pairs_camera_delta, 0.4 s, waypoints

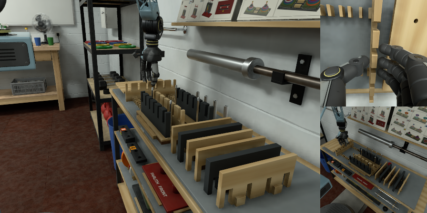R -43 -136 1229, -3 92 39, -37 -37 85, 17, tips 0 -21 176, 30 19 178, 0 19 178, -30 19 178. Camera 389, 1 -94 -33

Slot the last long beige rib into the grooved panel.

position x=+0 y=+0 z=+0 rotation rx=-0.3 ry=+0.0 rz=-0.1 grip=-8 thumb thumb_x=+0 thumb_y=+5 thumb_z=+0 index index_x=+0 index_y=-5 index_z=+0 middle middle_x=+0 middle_y=-4 middle_z=+0 ring ring_x=+0 ring_y=-6 ring_z=+0
